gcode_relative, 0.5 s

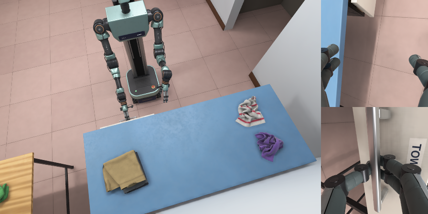R 703 -227 701, 86 2 -51, 51 1 86, 0, tips 0 -5 143, 12 2 145, -12 3 144. L 629 142 861, 37 -26 -89, -93 -11 -36, 109, tips 0 64 146, 12 -62 147, -12 -63 147. Base. Camera 1352 -12 2301, -40 7 -91, 24 97 -4

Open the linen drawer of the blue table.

T1 G91 G1 X-4.9 Y0.1 Z-1.0
T2 G91 G1 X0.0 Y0.0 Z0.0 A0.0 B0.0 C0.0 S109.8
